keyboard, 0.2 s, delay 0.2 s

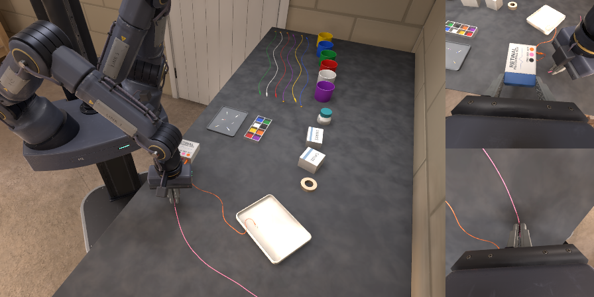R -137 709 507, 0 100 0, -100 0 -4, 3. L -168 629 645, 67 70 -22, -32 0 -95, 65. Camera 728, 0 71 71, 100 0 0

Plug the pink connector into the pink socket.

R> a1 r31 w17 e9 l3 x3 L> x10
